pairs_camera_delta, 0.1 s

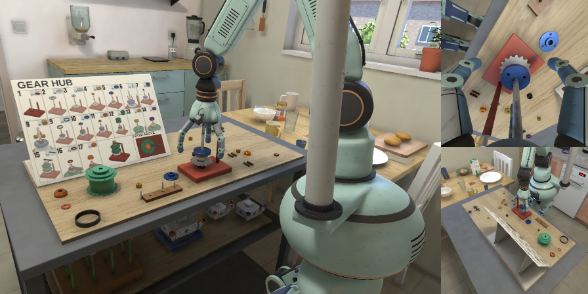R -53 0 930, -8 92 39, -76 -31 57, 123, tips 0 -69 147, 60 35 147, -60 35 147. Base. Camera 466, 8 -92 -39

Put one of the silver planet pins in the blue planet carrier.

position x=+1 y=-15 z=-6 grip=-16 thumb thumb_x=+0 thumb_y=+6 thumb_z=-1 index index_x=-9 index_y=-5 index_z=-1 middle middle_x=+9 middle_y=-5 middle_z=-1 | base forward=+0 left=+0 turn_left=+0.0
